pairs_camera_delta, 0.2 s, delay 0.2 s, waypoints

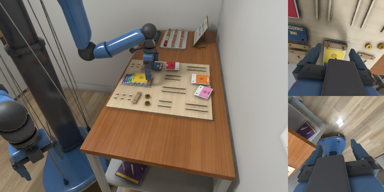R -317 219 599, 5 77 64, -75 45 -48, 94. L 34 -128 1018, 5 77 64, -23 63 -74, 94. Base. Camera 626, -5 -77 -64

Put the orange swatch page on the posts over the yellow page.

R: position x=+0 y=+0 z=+0 | L: position x=+66 y=-7 z=-7 rotation rx=+0.2 ry=+0.0 rz=+0.2 | base forward=+0 left=+0 turn_left=+0.0
